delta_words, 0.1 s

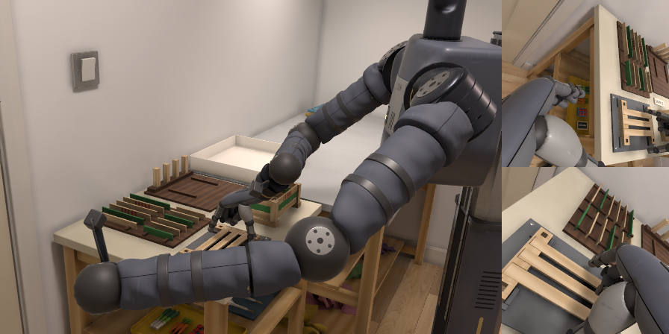R -22 566 1089, -8 100 -1, -89 -7 46, 69, tips 15 -10 124, 15 105 124, 7 43 74, -10 40 66, -21 39 59. L -163 498 811, 59 26 77, 77 -49 -42, 96, tips 15 12 123, 21 -106 124, 4 -106 125, -13 -107 122, -28 -104 102. Camera 609, 1 34 94, 100 -4 0

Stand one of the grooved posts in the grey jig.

R left 24 up 13 away 34 tipaway 0 close 20t500514501i500489501m500500500r500500499l500500500 L right 0
